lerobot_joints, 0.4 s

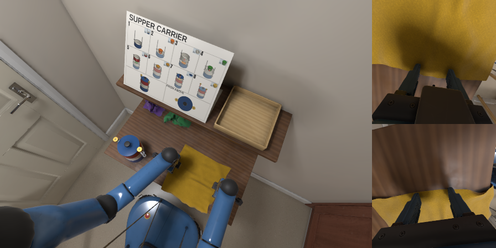R joints -3 0 87 2 -87 -86, 432 -189 15, -1 3 -100, -100 1 1, 60. L joints -19 4 83 2 -86 -71, 435 82 17, 0 -4 -100, -100 0 0, 59. Torso joints 792. Base. Camera 293 -51 1037, 36 17 -92, 47 -88 2
{"right_j1.pos": -3.2, "right_j2.pos": 0.2, "right_j3.pos": 86.7, "right_j4.pos": 1.8, "right_j5.pos": -87.2, "right_j6.pos": -86.4, "right_grip.pos": 64, "left_j1.pos": -19.5, "left_j2.pos": 3.8, "left_j3.pos": 82.7, "left_j4.pos": 2.1, "left_j5.pos": -85.9, "left_j6.pos": -70.9, "left_grip.pos": 63, "t1.pos": 791.6, "forward.pos": 0.0, "left.pos": 0.0, "turn_left.pos": 0.0}

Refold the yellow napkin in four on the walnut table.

{"right_j1.pos": -3.2, "right_j2.pos": 0.3, "right_j3.pos": 86.4, "right_j4.pos": 1.8, "right_j5.pos": -86.8, "right_j6.pos": -86.4, "right_grip.pos": 64, "left_j1.pos": -19.6, "left_j2.pos": 4.0, "left_j3.pos": 82.0, "left_j4.pos": 2.1, "left_j5.pos": -85.3, "left_j6.pos": -70.8, "left_grip.pos": 63, "t1.pos": 791.5, "forward.pos": 0.1, "left.pos": 0.0, "turn_left.pos": 0.0}
